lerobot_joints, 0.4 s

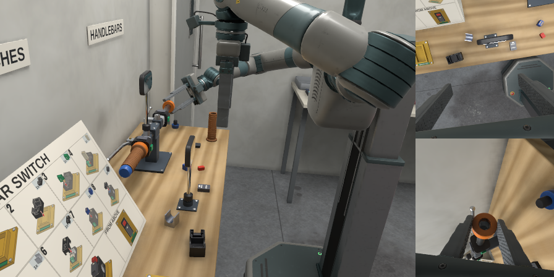R joints 59 57 -75 116 -129 18 133, 664 -131 117, 60 72 -35, -50 0 -87, 47. L joints 139 76 -113 121 113 -105 46, 417 436 297, 0 0 -100, 0 -100 0, 128. Torso joints 708. Base. Camera 387 1213 553, 8 -92 -39, -99 -11 6
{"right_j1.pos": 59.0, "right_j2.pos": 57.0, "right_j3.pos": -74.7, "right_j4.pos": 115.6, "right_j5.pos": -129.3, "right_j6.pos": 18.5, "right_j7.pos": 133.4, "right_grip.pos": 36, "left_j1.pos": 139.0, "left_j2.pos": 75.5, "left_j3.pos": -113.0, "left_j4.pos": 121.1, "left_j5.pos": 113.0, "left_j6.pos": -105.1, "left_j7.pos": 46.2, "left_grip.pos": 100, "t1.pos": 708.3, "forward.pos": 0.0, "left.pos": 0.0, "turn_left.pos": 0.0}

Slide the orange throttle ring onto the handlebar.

{"right_j1.pos": 56.9, "right_j2.pos": 53.9, "right_j3.pos": -71.9, "right_j4.pos": 116.3, "right_j5.pos": -133.9, "right_j6.pos": 22.0, "right_j7.pos": 136.9, "right_grip.pos": 29, "left_j1.pos": 139.0, "left_j2.pos": 75.6, "left_j3.pos": -113.0, "left_j4.pos": 121.0, "left_j5.pos": 112.9, "left_j6.pos": -105.1, "left_j7.pos": 46.1, "left_grip.pos": 100, "t1.pos": 708.3, "forward.pos": 0.0, "left.pos": 0.1, "turn_left.pos": 0.0}
